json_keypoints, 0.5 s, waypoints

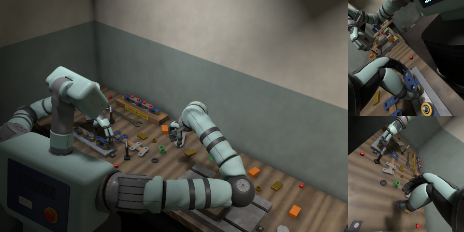R 472 -185 126, 0 0 -100, 58 81 0, 26, tips 13 20 104, 17 59 105, 4 58 105. L 420 121 57, -15 2 -99, 17 98 -1, 57, tips 12 -4 104, 18 -74 105, 3 -73 105. Base. Camera -497 -643 942, 75 37 -55, 46 -89 4
{"right": {"points": [471.9, -185.2, 246.1, 458.8, -203.9, 126.1, 485.5, -166.5, 126.2], "thumb": [12.5, 19.9, 104.4], "index": [17.3, 58.8, 105.2], "middle": [3.7, 58.1, 104.9]}, "left": {"points": [438.1, 118.9, 175.3, 426.7, 158.7, 56.3, 413.2, 83.0, 57.1], "thumb": [12.1, -4.1, 104.3], "index": [18.0, -74.1, 105.2], "middle": [3.5, -73.1, 105.3]}, "base": [0.0, 0.0, 0.000]}

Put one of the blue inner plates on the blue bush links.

{"right": {"points": [471.8, -186.3, 245.8, 458.8, -204.8, 125.7, 485.4, -167.6, 125.8], "thumb": [12.4, 20.1, 104.4]}, "left": {"points": [438.0, 117.8, 166.3, 425.1, 151.1, 47.6, 414.2, 89.7, 47.9], "thumb": [13.4, -12.7, 104.2], "index": [17.2, -67.5, 105.1], "middle": [3.6, -71.6, 104.4]}, "base": [0.1, 0.0, 0.000]}
